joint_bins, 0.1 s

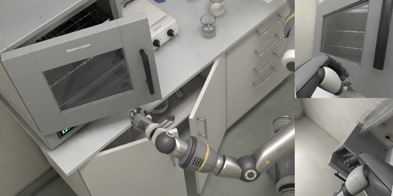R joints 73 82 20 121 -67 68 -67, 373 -265 1478, 27 96 3, 96 -27 -9, 81, tips 13 -10 103, 18 89 104, 3 90 105, -11 90 102, -24 88 86. L joints 69 27 -18 74 86 -57 8, 768 141 1113, 9 -85 -52, -92 13 -37, 11, tips 13 -28 104, 18 -51 105, 3 -51 105, -10 -52 102, -23 -53 92. Torso joints 212. Camera 486 1172 2532, 15 -60 -78, -99 -7 -13

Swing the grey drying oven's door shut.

128 128 128 128 128 128 128 255 128 128 128 128 128 128 128 128 128 128 128 128 128 128 128 132 121 125 118 126 130 121 34 128 128 128 128 128 128 128 128 128 128 128 128 128 128 128 128
